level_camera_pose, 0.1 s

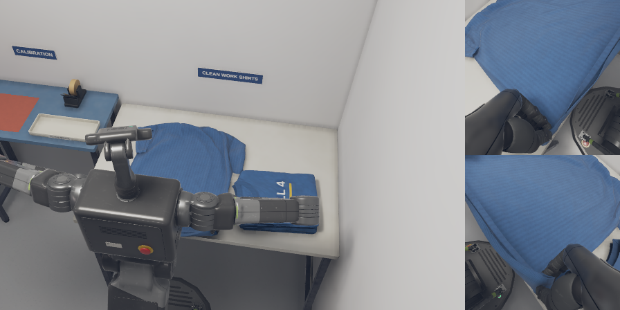R -25 1590 962, -11 93 -35, -30 31 90, 0, tips 12 43 122, 17 54 125, 4 54 126, -12 47 122, -27 49 110. L -449 1591 1022, 2 93 -37, -53 -30 -79, 0, tips 15 -42 125, 20 -53 126, 6 -49 126, -12 -47 122, -28 -49 109. Base. Camera 2444, 3 76 65, 100 -4 0
R494898491489593465470531590000t500500500i500500500m500500500r500500500l500500500 L388898506502593463447470421000t500500500i500500500m500500500r500500500l500500500 B500500500

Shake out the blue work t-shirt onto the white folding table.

Rt507524488i503482492m501490495r500501500l500501500 Lt503467483i499520491m499510494
